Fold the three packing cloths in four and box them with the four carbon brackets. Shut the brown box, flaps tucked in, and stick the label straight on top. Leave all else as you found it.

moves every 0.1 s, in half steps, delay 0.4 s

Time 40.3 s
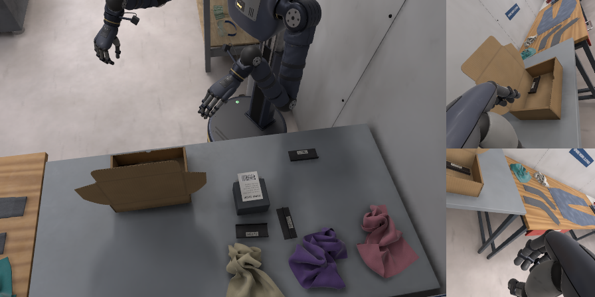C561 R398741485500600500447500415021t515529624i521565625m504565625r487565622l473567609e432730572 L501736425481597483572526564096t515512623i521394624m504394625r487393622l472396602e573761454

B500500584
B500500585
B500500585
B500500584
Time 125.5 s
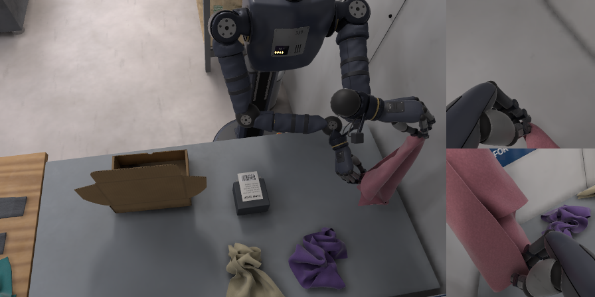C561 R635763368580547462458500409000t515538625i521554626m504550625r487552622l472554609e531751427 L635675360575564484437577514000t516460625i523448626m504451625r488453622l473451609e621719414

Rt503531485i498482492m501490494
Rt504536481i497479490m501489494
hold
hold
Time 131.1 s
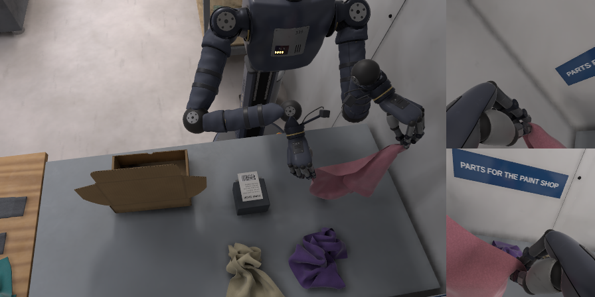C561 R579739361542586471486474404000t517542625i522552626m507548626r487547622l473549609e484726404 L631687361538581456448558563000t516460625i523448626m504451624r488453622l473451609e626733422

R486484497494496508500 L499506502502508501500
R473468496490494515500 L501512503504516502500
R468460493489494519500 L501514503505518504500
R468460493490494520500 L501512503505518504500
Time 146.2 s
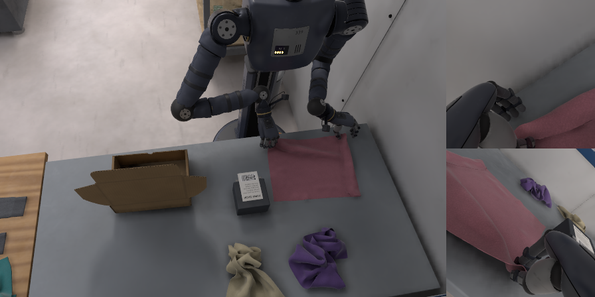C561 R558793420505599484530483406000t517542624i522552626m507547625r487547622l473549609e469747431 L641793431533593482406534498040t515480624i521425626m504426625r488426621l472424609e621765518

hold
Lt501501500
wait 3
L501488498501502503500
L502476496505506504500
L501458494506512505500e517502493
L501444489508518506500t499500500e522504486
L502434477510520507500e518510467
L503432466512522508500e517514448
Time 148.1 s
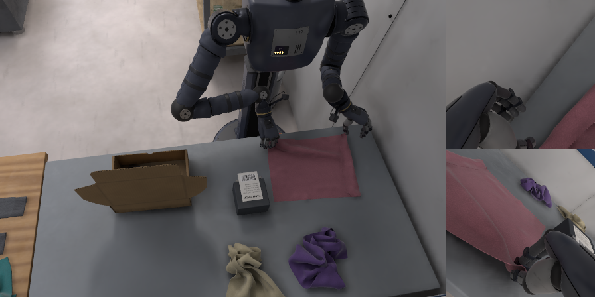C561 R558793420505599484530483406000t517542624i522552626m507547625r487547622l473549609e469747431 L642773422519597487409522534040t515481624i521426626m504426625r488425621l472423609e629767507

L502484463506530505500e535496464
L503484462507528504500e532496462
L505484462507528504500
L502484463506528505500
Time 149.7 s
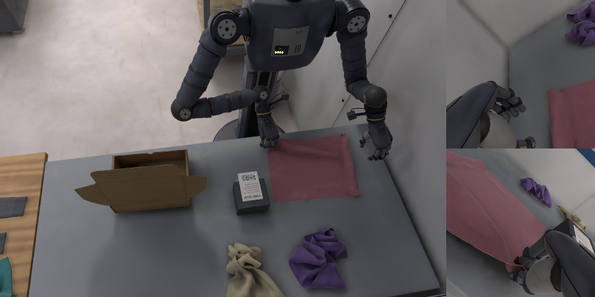C561 R558793420505599484530483406000t517542624i522552626m507547625r487547622l473549609e469747431 L643761395500600500459501591040t515481624i521426626m504426625r488425621l472423609e650762479

hold
Le481508497
Le456516494
Le442520492
Le447516490
hold
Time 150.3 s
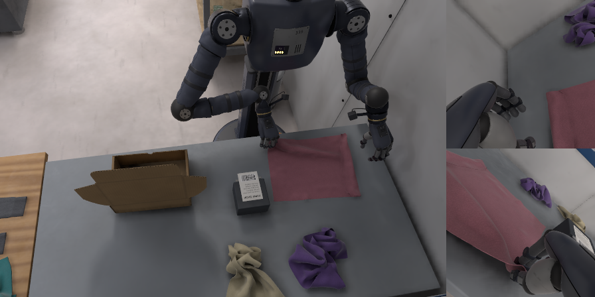C561 R558793420505599484530483406000t517542624i522552626m507547625r487547622l473549609e469747431 L643761394500600500461500592040t515481624i521426626m504426625r488425621l472423609e651762478

hold
L503500499500500500500
hold
hold
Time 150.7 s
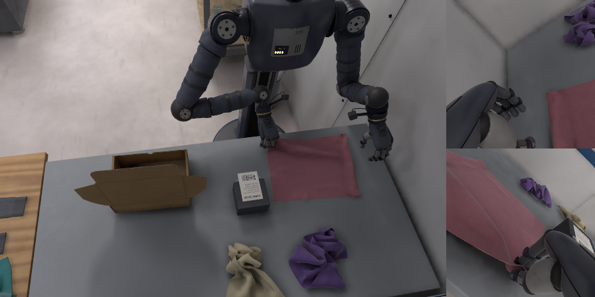C561 R558793420505599484530483406000t517542624i522552626m507547625r487547622l473549609e469747431 L643761394500600500461500592040t515481624i521426626m504426625r488425621l472423609e641765476

L494504499t500503500i500497500m500497500r500497500l500497500
L488512497t500511500i500488500m500488500r500488500l500488500
L480520495500502500500t500519500i500480499m500482500r500480500l501484499
L474526494t501521501i500475500m500476500r500479501l500482495
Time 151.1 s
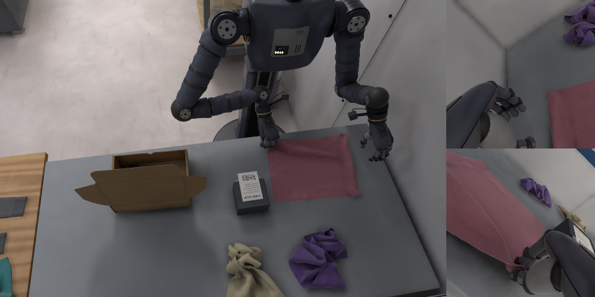C561 R559793420505599484530483406000t517542624i522552626m507547625r487547622l473549609e469747431 L643761394500600500461500592040t515481624i521426626m504426625r488425621l472423609e640765476

L469532491498502499500t501517500m500481500r500485500l500488495e497502516
L465536490498502499500t500511499r500490500l500493497e509500518
L465536490498504499500i500498500r500494499l499494497e504500515
L465538490l499495497
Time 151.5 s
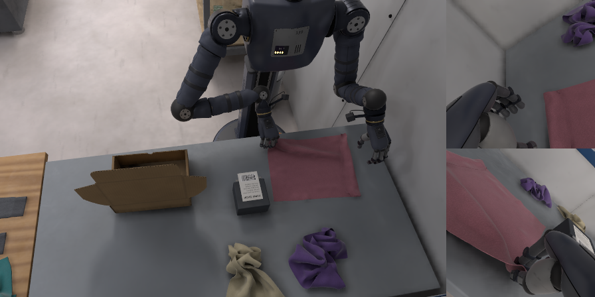C561 R558793420505599484530483406000t517542624i522552626m507547625r487547622l473549609e469747431 L641763393500600500461500592061t515491624i521415626m504415626r488414622l472411609e639766477

L463538489500504500500
L463538489
L465536490498502499500e500500509
L467538490498504499500e516498508
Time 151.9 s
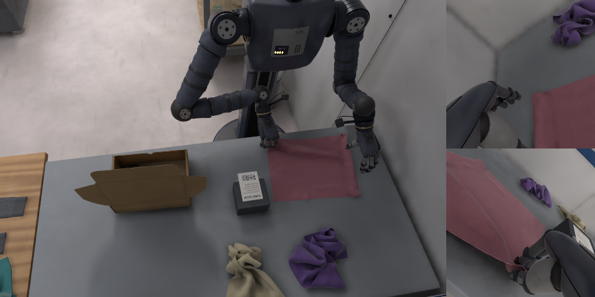C561 R558793420505599484530483406000t517542624i522552626m507547625r487547622l473549609e469747431 L634769391500600499463501593096t515508624i521398626m504397626r487398622l473402605e638766480

L474544494e511498510
L480546495e497502512
L488544497
L494540499
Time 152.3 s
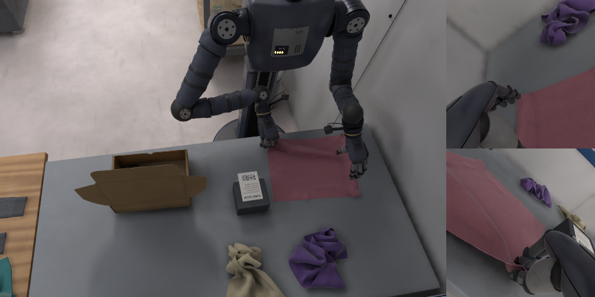C561 R558793420505599484530483406000t517542624i522552626m507547625r487547622l473549609e469747431 L626778389501600499465501594096t515510624i521396625m504396626r487396621l472401605e636767482

L498530499
L500522500
hold
hold
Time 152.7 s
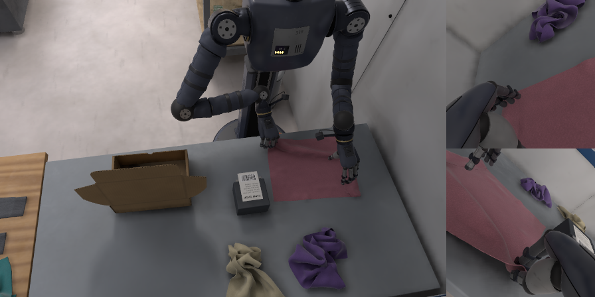C561 R558793420505599484530483406000t517542624i522552626m507547625r487547622l473549609e469747431 L622788388501600499466502594096t515510624i521396625m504396626r487396621l472401605e636767484

hold
L500500500
L502502501
L509506500
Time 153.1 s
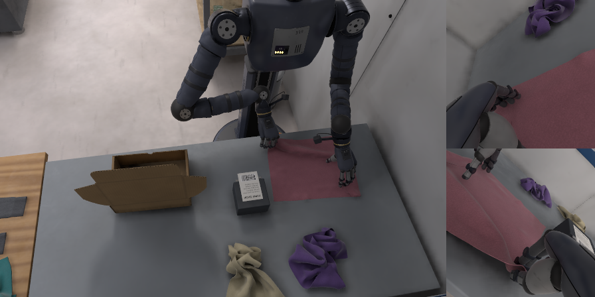C561 R558793420505599484530483406000t517542624i522552626m507547625r487547622l473549609e469747431 L621793388501600499466502594096t515510624i521396625m504396626r487396621l472401605e636767485

L517508502
L521506502497500501500
L524504501
L526502502
L525500503
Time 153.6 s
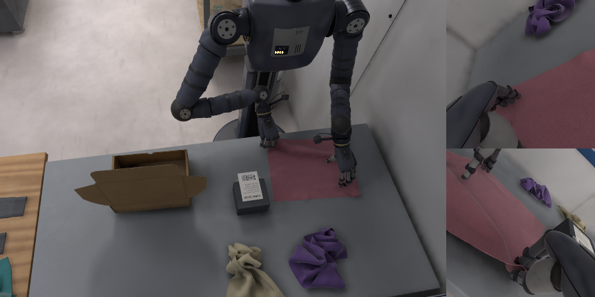C561 R558793420505599484530483406000t517542624i522552626m507547625r487547622l473549609e469747431 L622793388501600499466502594096t515510624i521396625m504396626r487396621l472401605e636767486

L525500503
L524500501
L524500501
L525500503
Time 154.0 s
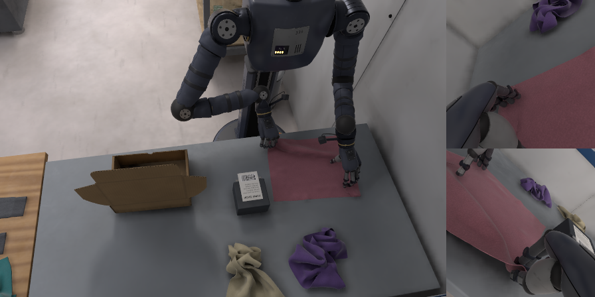C561 R558793420505599484530483406000t517542624i522552626m507547625r487547622l473549609e469747431 L627794388500600497466503594096t515510624i521396625m504396626r487396621l472401605e639767488

L525500503
L523500502
L526500502
L526500502
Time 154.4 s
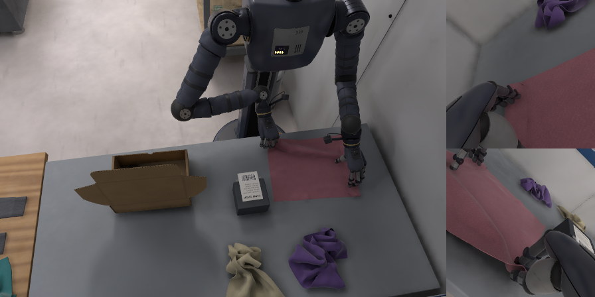C561 R558793420505599484530483406000t517542624i522552626m507547625r487547622l473549609e469747431 L631794388500600497466503594096t515510624i521396625m504396626r487396621l472401605e642766489

L524500501
L523500502
L515500501
L506500501
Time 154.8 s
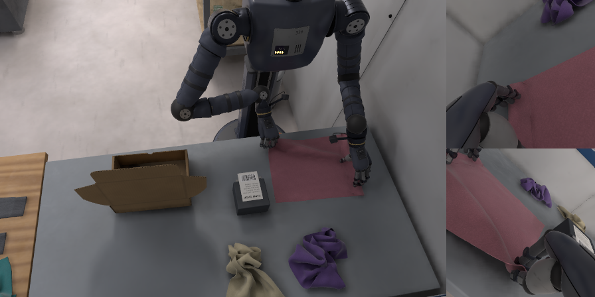C561 R558793420505599484530483406000t517542624i522552626m507547625r487547622l473549609e469747431 L637794389500600497466503594096t515510624i521396625m504396626r487396621l472401605e645765490

hold
hold
hold
hold
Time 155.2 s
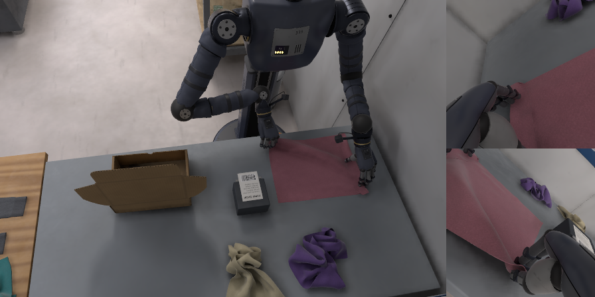C561 R558793420505599484530483406000t517542624i522552626m507547625r487547622l473549609e469747431 L642794389500600497466503594096t515510624i521396625m504396626r487396621l472401605e648764491

L506502501504496493500
L514504503507494490500
L519502503506492492500
L521500502502492496500
L521498503500494500500
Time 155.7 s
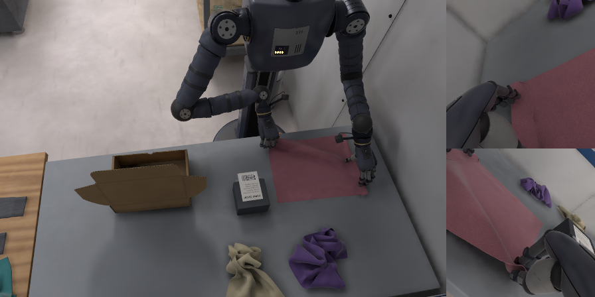C561 R558793420505599484530483406000t517542624i522552626m507547625r487547622l473549609e469747431 L642794389501600498466503594096t515510624i521396625m504396626r487396621l472401605e648764491

L521500503500494500500
L521500503500494500500
L521500503500494500500
L521498503500494500500
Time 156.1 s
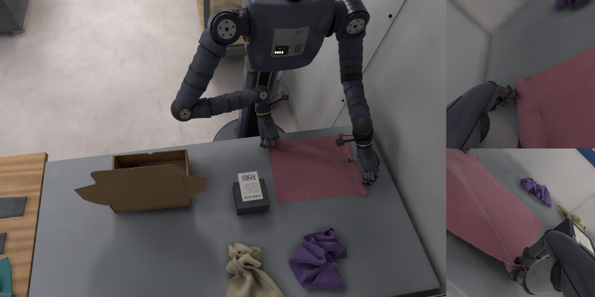C561 R558793420505599484530483406000t517542624i522552626m507547625r487547622l473549609e469747431 L646795389506600501461501592096t515510624i521396625m504396626r487396621l472401605e648764489

L521500503500494500500
L521500502500494500500
L521500502500494500500
hold
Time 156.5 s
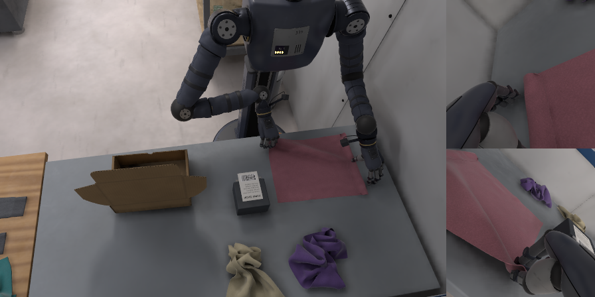C561 R558793420505599484530483406000t517542624i522552626m507547625r487547622l473549609e469747431 L651795390505600501457501590096t515510624i521396625m504396626r487396621l472401605e649763490

L504500502
hold
hold
L500496500498500499500t500494501i500506501m500503500r500505500l500505502
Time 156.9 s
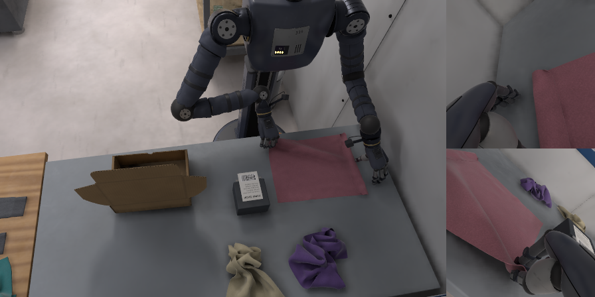C561 R558793420505599484530483406000t517542624i522552626m507547625r487547622l473549609e469747431 L655795391505600501453501588096t515510624i521396625m504396626r487396621l472401605e649763490

L500492500t500487501i500514501m500511500r500513500l500512504
L500486500498498499500t500487500i500513500m500511499r500513500l500512504
L500480500498498499500t500490500i500510500m500511500r500512500l500513501e507498499
L498476499496498500500t500491500i500510500m500512500r500512500l499507499
L497474501496496500500t500488500i500512500m500512500r500512500
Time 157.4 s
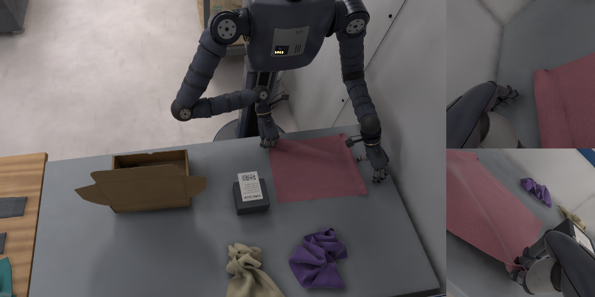C561 R558793420505599484530483406000t517542624i522552626m507547625r487547622l473549609e469747431 L655794391506600501453502588092t515506625i521400625m504398626r488399621l473405607e650763491

L488478501494492499500i500511500m500512500r500512500l499506499
L482482500492490498500t500491500i500512500m500512500r500512500l500504500
L475490501492486498500t500490500i500505500m500511500r500505500l500505500
L473496500492484498500t500497500i500505500m500505500r500505500
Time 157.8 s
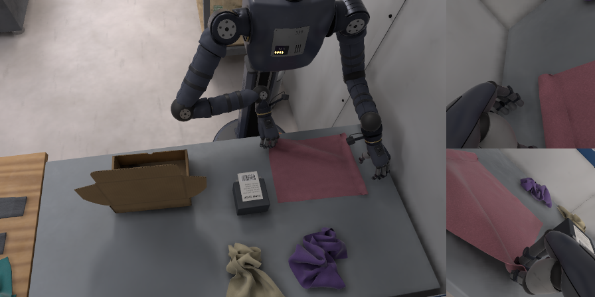C561 R558793420505599484530483406000t517542624i522552626m507547625r487547622l473549609e469747431 L655790391506600499452504587062t515492625i521416626m504414625r488416621l473422610e650763491

L472498502493484496500t500496500m500503500r500502500
L472498502493484496500t500498499i500503499
L470502501493484496500t500492498i500505499m500503499
L473508500494484499500t500498500i500501500m500501500
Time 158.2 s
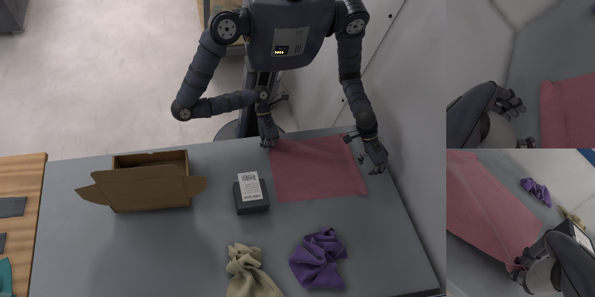C561 R558793420505599484530483406000t517542624i522552626m507547625r487547622l473549609e469747431 L651787391507600493444509582037t515480625i521428626m504428625r488427621l472427609e646764491

L482516500496490500500i500499500
L491522500
L496522500
L498522499
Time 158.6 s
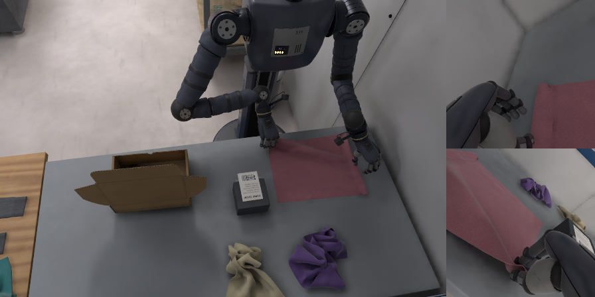C561 R558793420505599484530483406000t517542624i522552626m507547625r487547622l473549609e469747431 L645787391510599489435515575028t515475624i521432625m504431625r488429621l472427609e638767491

L500516500
L500512500
hold
hold
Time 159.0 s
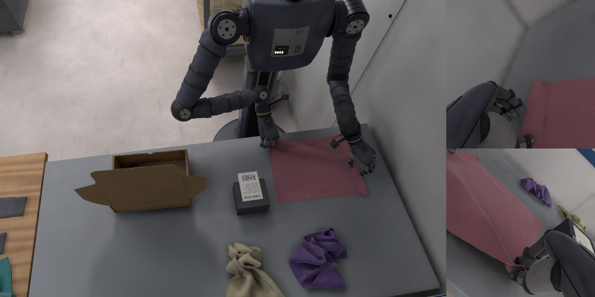C561 R558793420505599484530483406000t517542624i522552626m507547625r487547622l473549609e469747431 L643791391511599488433516572031t515476625i521431625m504430625r488429621l472427609e634768492

hold
hold
L500500500
L500502500
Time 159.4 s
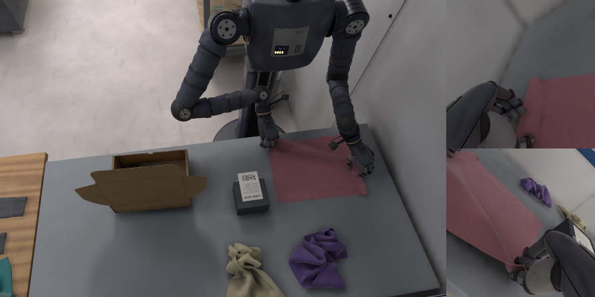C561 R558793420505599484530483406000t517542624i522552626m507547625r487547622l473549609e469747431 L643793391511599488433516572031t515476625i521430625m504430625r488429621l472427609e634768493

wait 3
L500502500
hold
L500502500
hold
hold
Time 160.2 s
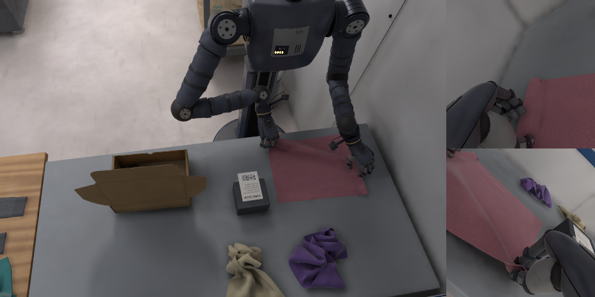C561 R558793420505599484530483406000t517542624i522552626m507547625r487547622l473549609e469747431 L643793391511599488433516572031t515476625i521430625m504430625r488429621l472427609e634768493

hold
L502500501
L508502502
L515504501
L517504502
L519504503
R500500500 L519504503
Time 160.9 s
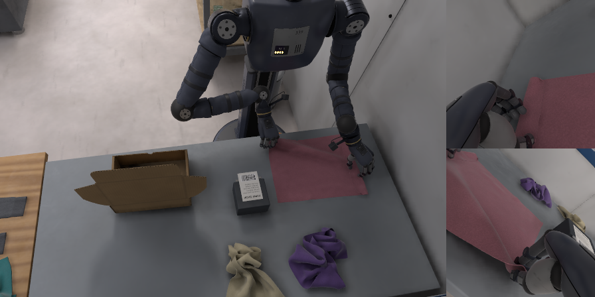C561 R558793420505599484530483406000t517542624i522552626m507547625r487547622l473549609e469747431 L644794391511599488433516572031t515476625i521430625m504430625r488429621l472427609e634768493

L519504503
L517502502
L519502503t499501500
L519502503
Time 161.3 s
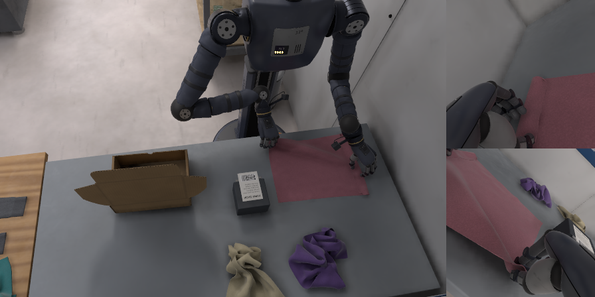C561 R558793420506599484530483406000t517542624i522552626m507547625r487547622l473549609e469747431 L647794391510599488433516572031t516476625i521430625m504430625r488429621l472427609e636767493

L514502503t498501499
L508502502
hold
Lt499501500i500499500
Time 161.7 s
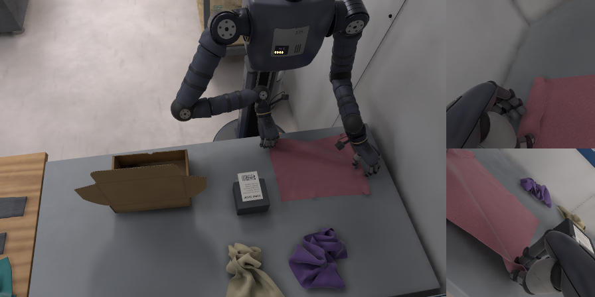C561 R558793420505599484530483406000t517542624i522552626m507547625r487547622l473549609e469747431 L650794391510599488433516572031t516476625i521430625m504430625r488429621l472427609e638767494

Lt500497500i500501500m500501500r500506500l500506500
L502502501t501492499i500503500m500502499
L509502500t501490498i500504499m500503499
L515502501t501493499r500502500
